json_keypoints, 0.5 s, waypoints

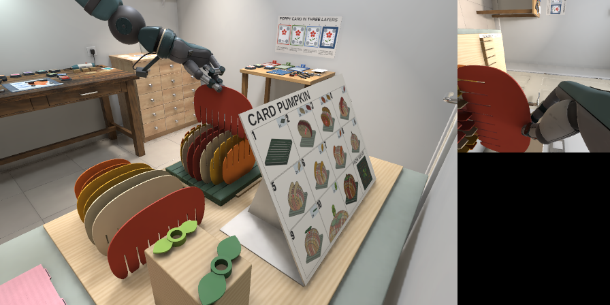R 144 -808 1093, -43 -64 -64, 76 -64 13, 0, tips 16 40 125, 17 53 126, 7 44 66. Base. Camera -483 -819 1246, 88 -2 -47, -2 -100 1
{"arm": {"points": [195.0, -731.6, 1169.7, 136.2, -801.7, 1091.4, 151.3, -814.4, 1094.0], "thumb": [15.9, 40.2, 124.6], "index": [16.8, 52.8, 126.0], "middle": [6.6, 43.8, 66.4]}, "base": [0.0, 0.0, 0.000]}

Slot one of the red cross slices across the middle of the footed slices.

{"arm": {"points": [194.7, -731.4, 1109.5, 135.9, -801.5, 1031.2, 151.0, -814.3, 1033.7], "thumb": [17.2, 47.1, 122.6], "index": [17.6, 46.5, 124.5], "middle": [6.6, 43.8, 66.3]}, "base": [0.1, 0.0, 0.000]}
